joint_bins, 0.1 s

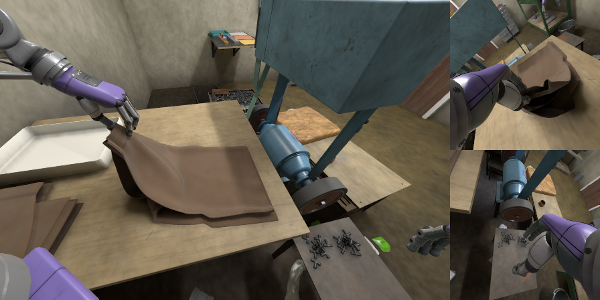R joints -35 90 67 139 75 -73 43, 373 -285 75, -26 -4 -97, 96 14 -26, 69, tips 15 4 124, 21 89 125, 4 89 126, -12 90 122. L joints 124 108 -75 117 121 -78 -42, 338 393 177, -2 2 -100, -61 79 3, 0, tips 18 -48 121, 20 -62 126, 5 -59 124, -13 -55 122. Torso joints 328. Base. Head 26 46. Camera 186 35 410, 63 30 -72, 43 -90 0

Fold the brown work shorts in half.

128 128 128 128 128 128 128 184 128 128 128 128 128 128 128 128 128 128 128 128 129 137 118 126 135 135 112 0 128 128 128 128 128 128 128 128 128 128 128 128 128 128 128 128 128 128
